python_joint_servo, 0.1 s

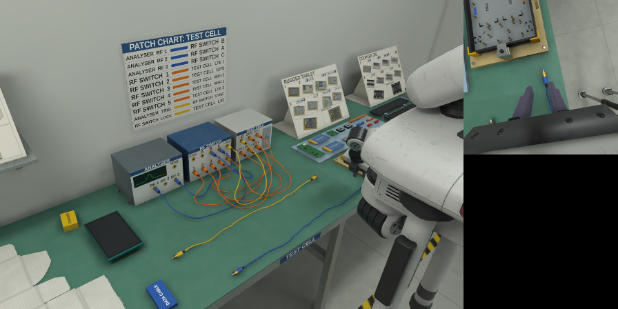R joints 108 105 -98 127 74 -82 110, 516 -365 867, 2 -42 -91, -100 -4 -1, 31. Torso joints 587. Base. Camera -65 755 1666, 66 -54 -52, -62 -78 2
arm.servo_j([1.878, 1.838, -1.702, 2.220, 1.283, -1.436, 1.928])
arm.gripper.move(0.031)
torso.move(0.587)
base.move(0.000, 0.000, 0.000)

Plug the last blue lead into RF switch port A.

arm.servo_j([1.893, 1.829, -1.718, 2.226, 1.264, -1.430, 1.926])
